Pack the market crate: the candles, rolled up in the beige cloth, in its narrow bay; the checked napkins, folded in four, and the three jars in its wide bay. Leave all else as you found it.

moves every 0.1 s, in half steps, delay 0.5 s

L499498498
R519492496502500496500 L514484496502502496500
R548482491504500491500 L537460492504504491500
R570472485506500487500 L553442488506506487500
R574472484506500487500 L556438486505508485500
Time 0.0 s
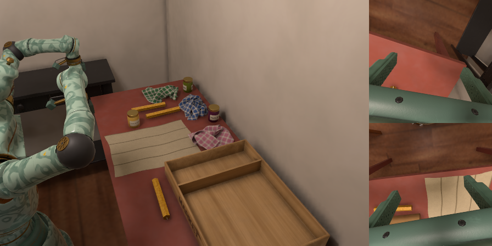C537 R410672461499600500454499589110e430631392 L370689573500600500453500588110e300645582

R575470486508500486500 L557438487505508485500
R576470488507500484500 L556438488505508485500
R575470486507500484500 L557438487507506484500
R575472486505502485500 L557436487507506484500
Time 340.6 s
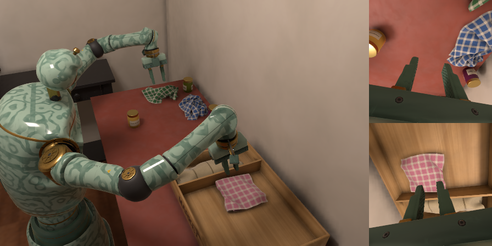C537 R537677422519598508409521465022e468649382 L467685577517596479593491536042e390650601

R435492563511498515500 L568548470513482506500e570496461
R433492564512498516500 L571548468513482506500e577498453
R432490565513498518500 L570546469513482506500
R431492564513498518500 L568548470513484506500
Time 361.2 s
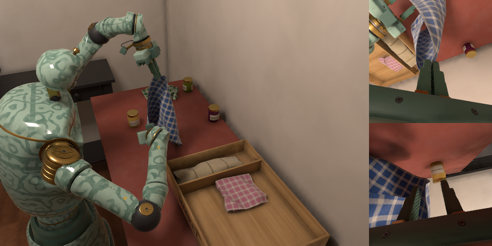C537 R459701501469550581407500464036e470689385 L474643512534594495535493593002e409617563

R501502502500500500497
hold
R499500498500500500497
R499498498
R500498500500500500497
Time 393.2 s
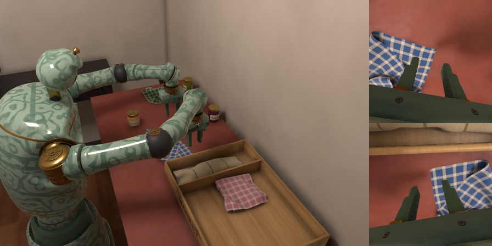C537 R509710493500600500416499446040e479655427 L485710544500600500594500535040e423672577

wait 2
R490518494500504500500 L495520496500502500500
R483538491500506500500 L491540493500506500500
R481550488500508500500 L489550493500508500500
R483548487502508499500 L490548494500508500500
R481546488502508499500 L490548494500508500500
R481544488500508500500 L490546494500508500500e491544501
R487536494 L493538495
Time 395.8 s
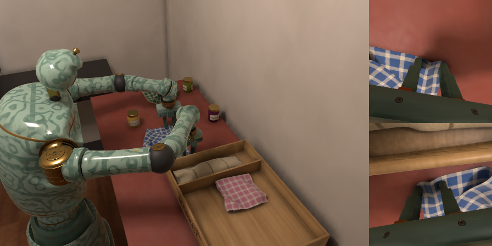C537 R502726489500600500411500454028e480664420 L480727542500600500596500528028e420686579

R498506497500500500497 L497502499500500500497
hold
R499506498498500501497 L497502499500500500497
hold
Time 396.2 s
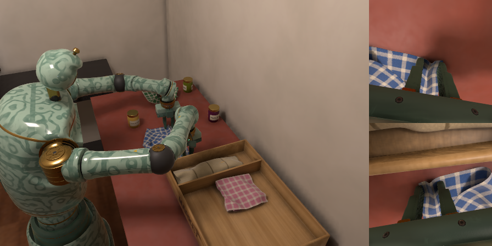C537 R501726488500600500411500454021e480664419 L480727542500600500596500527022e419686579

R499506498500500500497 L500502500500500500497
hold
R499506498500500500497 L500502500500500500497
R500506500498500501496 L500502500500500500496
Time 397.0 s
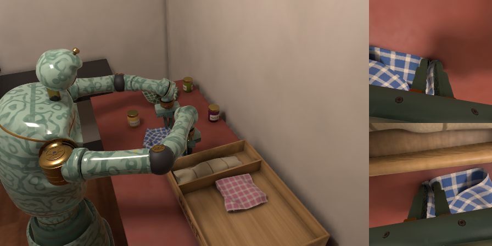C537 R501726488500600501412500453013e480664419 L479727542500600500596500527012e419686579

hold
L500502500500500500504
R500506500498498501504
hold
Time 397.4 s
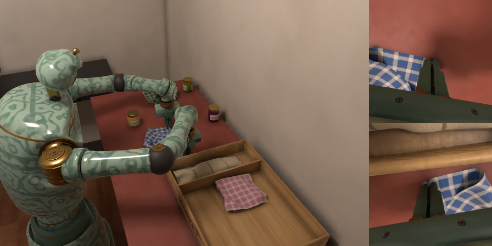C537 R501726488500600500411500454002e480664419 L479727541500600500596500527002e419686579

R500504500500500500500 L500500500
R501492497500502500500 L500488500
R500476496500504500500 L499472503500498500500
R500462496500504500500 L497462502
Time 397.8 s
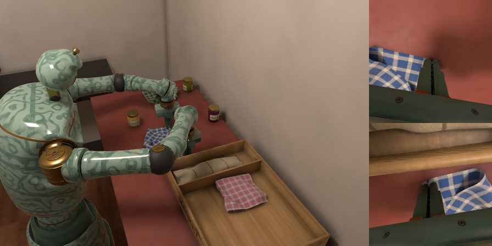C537 R501726488500600500411500454002e480664419 L479727541500600500596500527002e419686579

R497456495500504500500 L495456503500498500500
R496444493501506497500 L494446501502496499500
R496430489501506497500 L493430500501496497500
R495420487502506496500 L490420499502496496500
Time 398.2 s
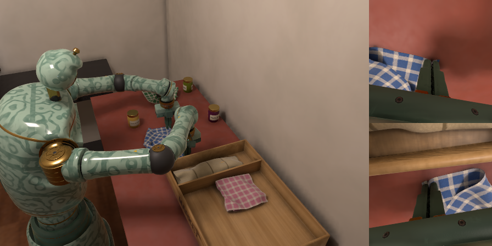C537 R501726488500600500411500454002e480663419 L479726542500600500596500528002e419684580

R492420486502508496500 L488418500502494496500
R492420486500508496500 L489420502502494496500
R494418490500506496500 L491420501500496496500
R501418495502504492500 L499420503502496492500e496450498
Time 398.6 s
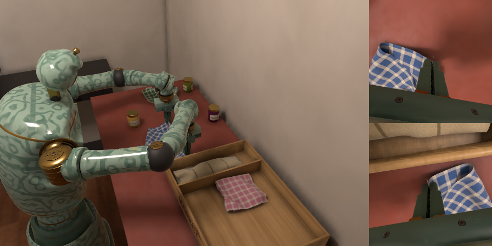C537 R501715487501600500410501457002e479657416 L479716542501600501595499530002e419675581

R512418500506504490500 L510418506505498488500e501452490
R518420503506502487500 L516420507505498488500e502454487
R521420504505502485500 L518420508506498487500
R519420505505502485500 L517420509505498485500
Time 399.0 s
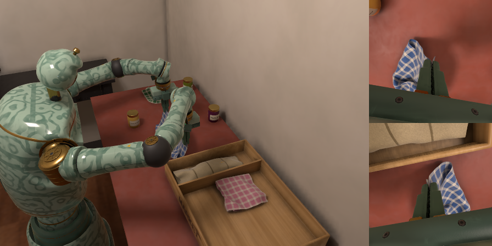C537 R500701484504600501408504461002e478650414 L477701542504600502594496533002e419666582

R521420504505502485500 L518420508505500485500
R533430509505500485500 L530430512505500485500
R547442517506500483500 L545442518508498482500
R554450522508500482500 L554450522508500482500
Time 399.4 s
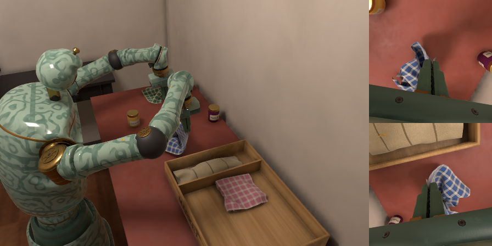C537 R502682484512599505408513464002e474639413 L479683543512599504593487535002e418653580

R555452523508500482500 L557452522508500482500
R554448522507500480500 L556448521508500479500
R552452521507500480500 L553452520508500479500e521504469
R534466515 L534468515
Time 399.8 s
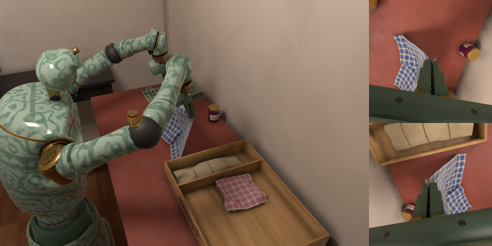C537 R506668485521598508409522465002e472633415 L483669545520598508591478535002e418646578

L516488507
R502496499
R496498498501500497500 L496498498501500497500
hold
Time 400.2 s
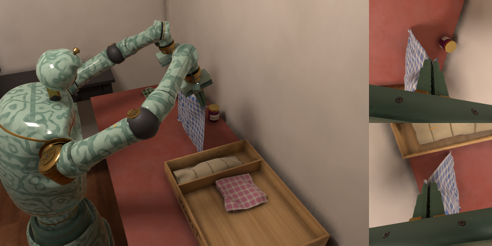C537 R519656490534593513413536467002e469629423 L496657550534593513587463533002e423644569

R500500500
hold
hold
hold
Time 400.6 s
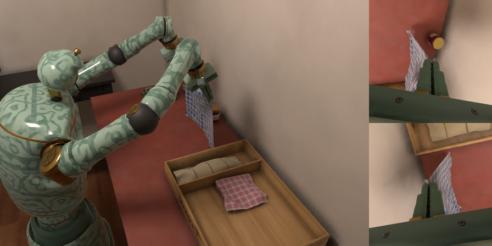C537 R523654491538592514415540467002e469629424 L499654551538592514586460532002e424644568

hold
R480510493500500504500 L483510494499500503500
R461520486498500508500 L464520486497500506500
R454526481496500509500 L453526483496500509500
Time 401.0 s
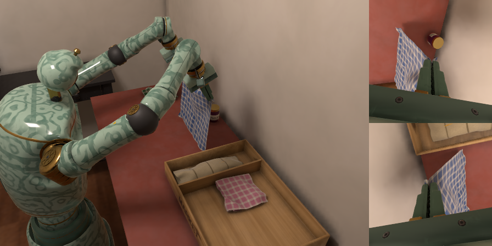C537 R523654491538591514415541467002e469629424 L499654551538591515585459532002e424644568

R454526481496500509500 L452526482495500512500
R455526482496500509500 L453528483495500512500
R453526483497500511500 L452528482494500510500
R453532483495500512500 L452532482494500510500
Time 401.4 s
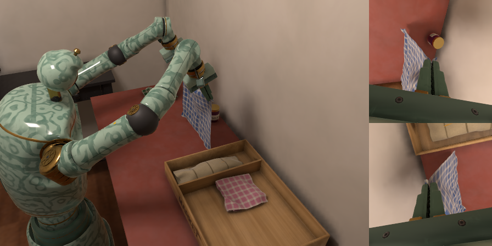C537 R520655490537592514414539467002e470630421 L497656551537592514586460533002e422645571

R452540482495500512500 L452538482495500512500
R455542482495500512500 L453542483496500514500
R454542481495500512500 L452544482495500512500
R452542482497500511500 L452544482495500512500e487520521
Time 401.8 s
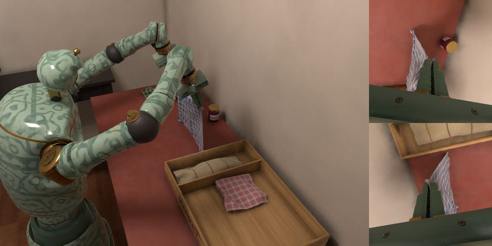C537 R511661487531594512412533466002e470631415 L488662547531594512588467533002e418645577

R449546481496500509500 L449546481494500510500
R451546480496500509500 L451546480496500509500
R452546482496500509500 L451546480496500509500
R452544482496500509500 L452544482496500509500
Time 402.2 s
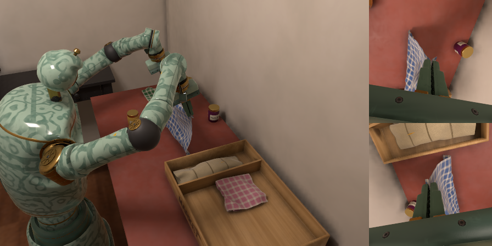C537 R503668484524597509410526466002e471634411 L480669544525596510590473534002e416646581

R450544483496500509500 L451544480496500509500
R449544481498500508500 L449546481496500509500
R449544481498500508500 L449546481497500511500
R448542479495500512500 L447542480495500512500
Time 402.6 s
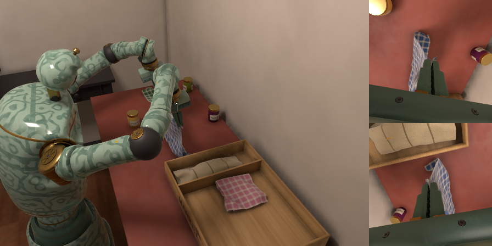C537 R493678480518598507408519465002e473638406 L470678540519598507592480535002e413650585

R443540478495500515500 L443538478494500513500e493518509
R440538477495500515500 L440538477495500515500e493522511
R442536476495500512500 L443536478495500515500e495520507
R448526479496500509500 L448526479e496512505
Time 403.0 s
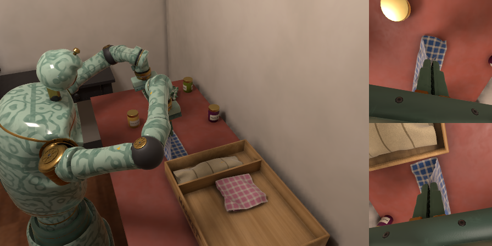C537 R482688476512599504407513465002e474644401 L459689536512599504593487535002e410654589

R458514483 L458514483
R461506486 L461508486
R464506486 L464506486
R477504493 L477504493
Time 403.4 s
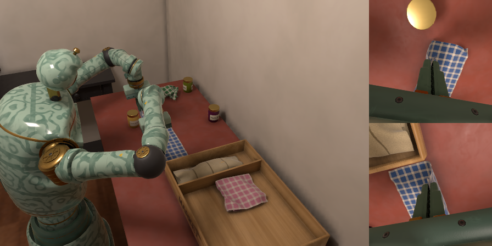C537 R470697471503600501407503465002e475649398 L447697532503600501593497536002e409658591

L491500496
hold
hold
hold
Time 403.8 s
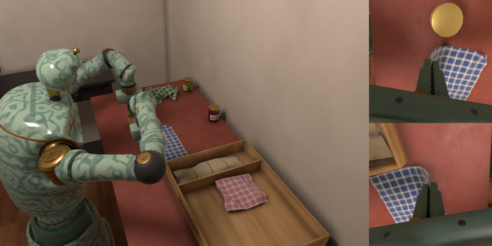C537 R461700468500600500406500465002e475651397 L438701528501600500593499536002e407659592

R516506504501500497500 L517506506
R534512510502500496500 L533512513501500497500
R544516516502500496500 L542516517501500495500
R542514517501500495500 L542514517503500494500
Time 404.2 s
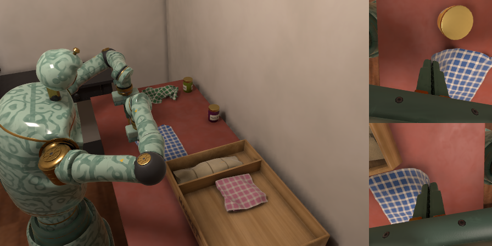C537 R460700467500600500406500465002e475652397 L436701528500600500593500536002e407659592

R541512515504500491500 L542512517504500491500
R542512517505500488500 L542512517505500488500
R544512516505500485500 L544510516505500485500e507526496
R542512517505500485500 L545512518507500484500
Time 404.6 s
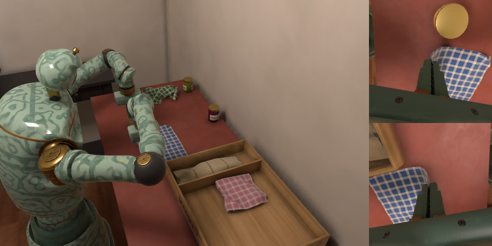C537 R464702469501600501406501465002e476653397 L441703529501600500593499536002e408661592

R542516517507500484500 L542516517506500483500
R544520516508500482500 L542522517506500483500
R545524518507498480500 L544524516507500480500
R542524517508498482500 L544526516508500482500
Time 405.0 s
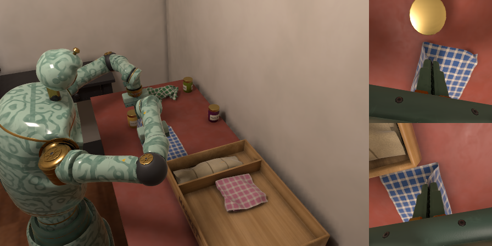C537 R472705472506600503407507465002e476654398 L449705532506600503593493536002e409664592

R537528516505500485500 L539528514507500484500
R534530515505500488500 L534530515505500488500
R533532513504500491500 L533532513503500489500
R532532511504500491500 L533532513503500489500e498546492
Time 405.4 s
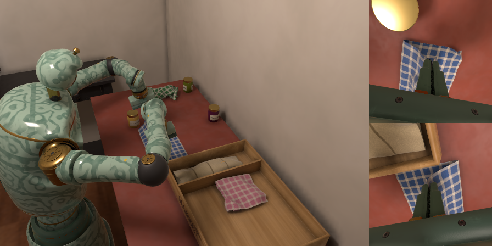C537 R483709476519598507408521465002e477656399 L459710536519598507591480535002e410672591

R532534511503500494500 L532534511e499546491
R528534512502500499500e503514510 L528534512499500498500
R517528506496500509500 L517528506496500509500
R505518501492500518500 L505518501492500518500
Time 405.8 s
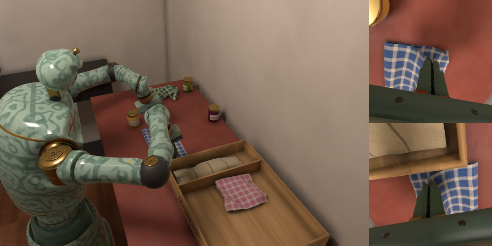C537 R491715479528595511411530466002e478660401 L467716540528595511589470534002e410680590

R498512501491500524500 L499512498491500524500
R497508499491500524500 L499508498491500524500
R497506499491500524500 L500506500493500523500
R499504498492500521500 L498504501492500521500
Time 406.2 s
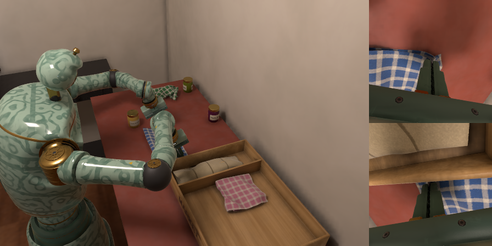C537 R497723481530595512412532466002e479664403 L474723542531594512588467534002e410687588

L497502499494500513500
R500500500498500504500
hold
hold
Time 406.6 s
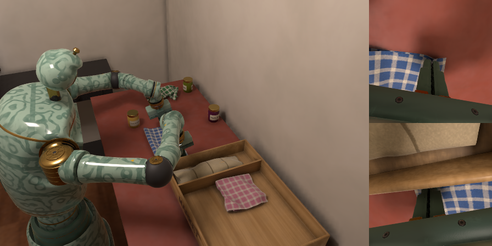C537 R498725481514599506408515465002e479664407 L474726542515599506592484535002e414685585

R503500501498500504528 L505498501499500503528
R508500502498500508500 L511498503498500508500
R513498506496500509500 L515498505496500509500
R516498507498500508500 L516498507496500509500
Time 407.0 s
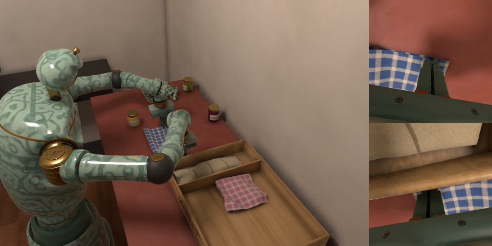C537 R498726481507600503407507464002e480664409 L474727542507600502593493536002e415684585

R518498508 L518498508
R520496507498500501500 L520496507
R519490505 L518490508
R516484507 L517486509
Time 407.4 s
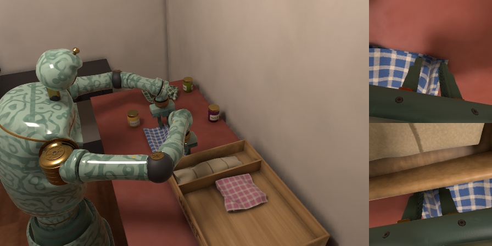C537 R498726482504600501407504464030e480664411 L475726542504600502593495536030e416684584

R509488504 L509488504
L503494501
hold
hold
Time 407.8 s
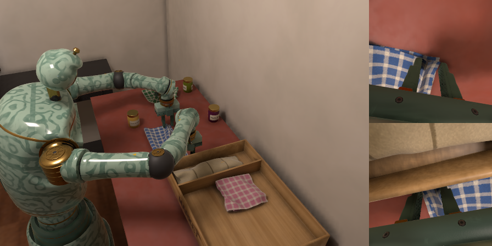C537 R502726483500600500407500464030e480664415 L479726544500600500593500536030e418683581

hold
R494478501500500500540 L498476504500500500510
R490456503 L495452507
R490442506 L492438507
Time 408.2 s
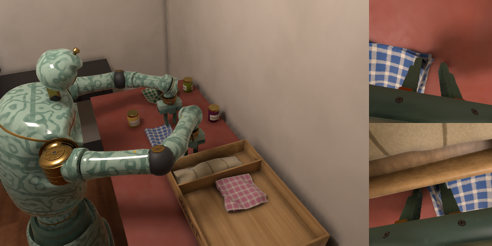C537 R505724484500600500407500464030e480663416 L482724545500600500593500536030e420681580

R488446507500498500500 L491444508
R485464511500484500500 L490456515499500498500
R480482514500470500500 L488470523496500498500
R477492516500462500500 L484476528495500496500
R475492517500460500500 L484476528494500494500
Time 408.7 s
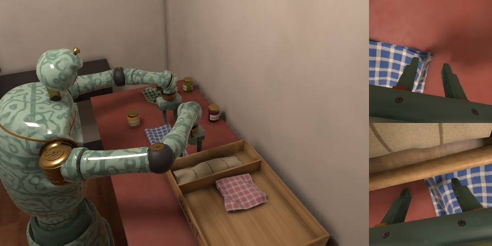C537 R503717485500600500407500464070e480659416 L481717546500600500593500536040e419676581

R477492516500460500500 L486476527494500494500
R478492518500462500500 L486478527494502497500e477502520
R476494519499462503500 L484478528494502497500e479502519
R475492517498460501500 L484478528495500496500
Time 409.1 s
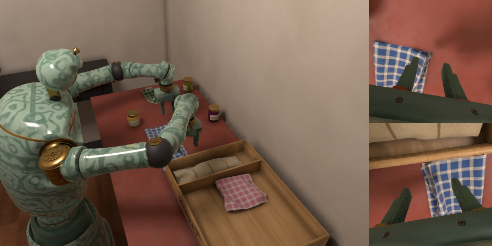C537 R500712487500600500414500448070e479655418 L479710550502600498593499536040e416672585

R477492516500460500500 L484476528495500496500
R477492516500460500500 L483476526495500496500
R477492516500462500500 L485476525495500496500
R475492517500462500500 L486478527495500496500
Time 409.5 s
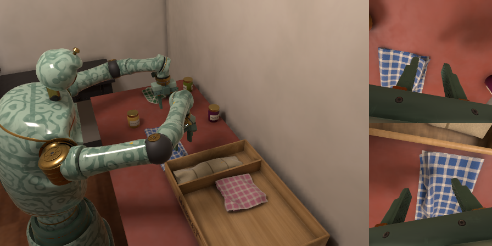C537 R495710491500600500432500426070e479654421 L476705556506600493594497535040e411672590

R477492516500460500500 L484476528495500496500
R477492516500460500500 L484476528495500496500
R477492516500462500500 L484476528495500496500
R478492518501462502500 L486478527495500496500
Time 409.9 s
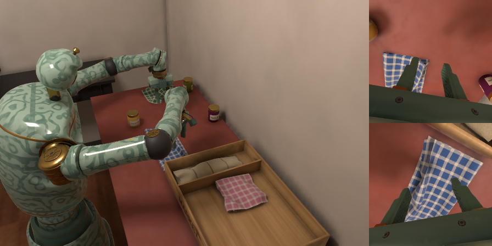C537 R491709495500600500456500410070e478652423 L473700562509599490593495535040e406671594

R476492519501460502500 L485478525494500497500
R477492516500460500500 L484476528494500497500
R477492516500462500500 L484476528495500496500
R475492517498462501500 L484476528495502496500
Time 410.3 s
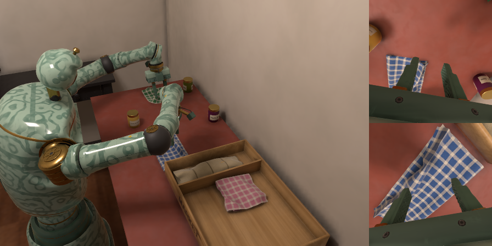C537 R487708498501600500480500402070e478650425 L470696567512598487593494536040e402670597

R475492517500460500500 L486476527495502496500
R479494515500464500500 L485478525495500496500
R486496508500478500500 L490486515
hold
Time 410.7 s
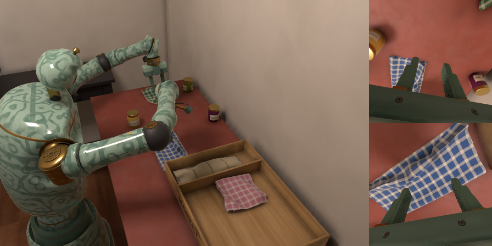C537 R481706502500600500512500401070e477648429 L467691574515597482593493536040e396668601

R499498498500498500500
L499500498
hold
R498500501
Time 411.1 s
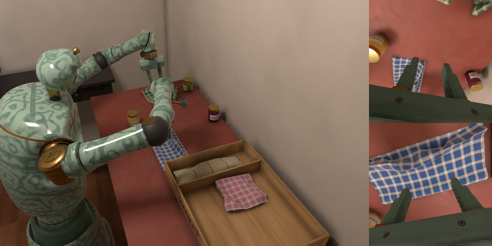C537 R477705505500600500535500406070e476647432 L464687579517596479593491536040e392667603

hold
R496512500500500500493
R492534502
R490554503500498500493
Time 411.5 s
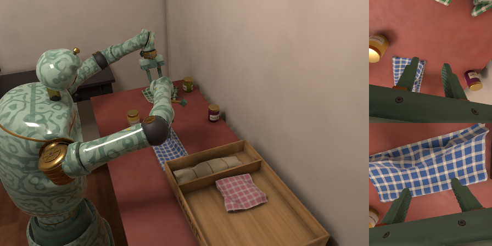C537 R477705505500600500536500407070e476647432 L464687579517596479593491536040e392667603

R489560504
R486558504
R486558504502498499500
R490550503
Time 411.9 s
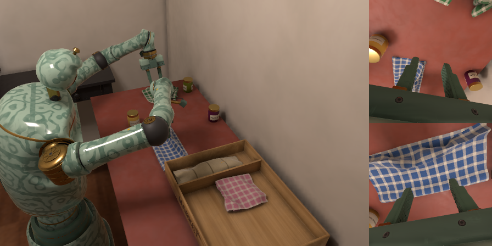C537 R477708505500600500536500407063e476648433 L464687579517596479593491536040e392667603

R494532501
R497518499500500500500
R499516498
R499514498
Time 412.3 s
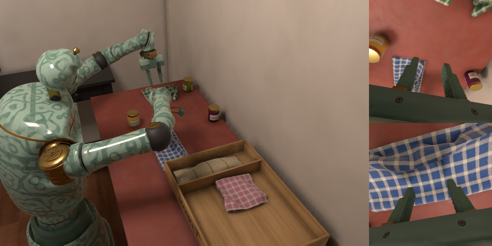C537 R474721506500600500537500407056e478656435 L464687579517596479593491536040e392667603

hold
hold
R499506498498500501497
hold
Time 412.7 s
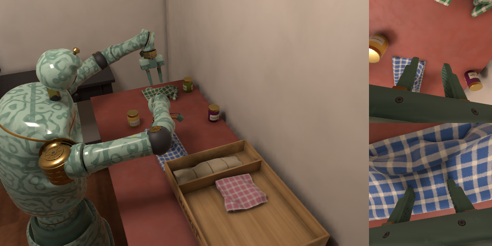C537 R474726506500600500537500407056e478659435 L464687579517596479593491536040e392667603

R499506498497500499497
hold
R499506498499500498497
hold
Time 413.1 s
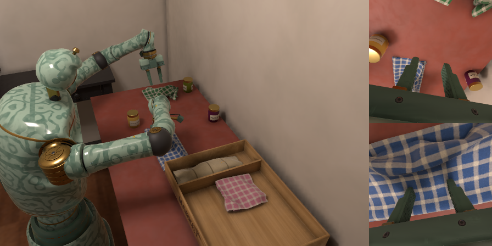C537 R474726506500600501537501407055e478659435 L464687578517596479593491536040e392667603

R501506497498500501497
hold
R501506497497500499497
R501506497499500498500
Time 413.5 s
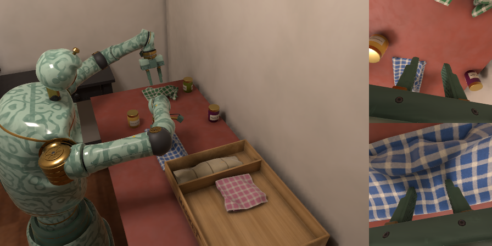C537 R474726507500600501537501407047e478659435 L464687579517596479593491536040e392667603

R501506497499500498497
hold
R501506497497500499497
hold
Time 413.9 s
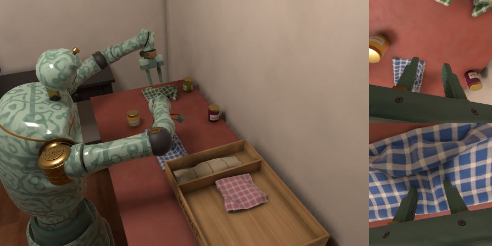C537 R474726507500600500537501407042e478660435 L464687579517596479593491536040e392667603

R501506497500500500497
hold
R501506497497500499497
R499506498497500499500
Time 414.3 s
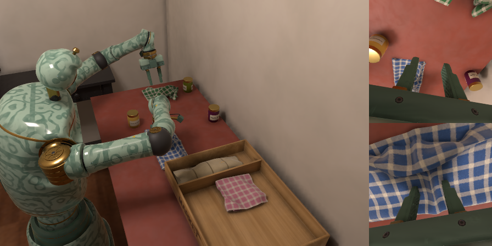C537 R474726507500600500537500407036e478659435 L464687579517596479593491536040e392667603

R499506498499500498497
hold
R501506497498500501497
R501506497498500501500
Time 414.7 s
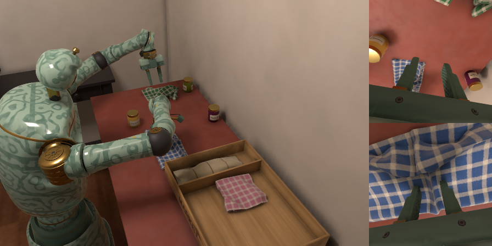C537 R474726507500600501537501407031e478659435 L464687578517596479593491536040e392667603

R501506497499500498497
R501506497499500498500
R501506497498500501497
hold
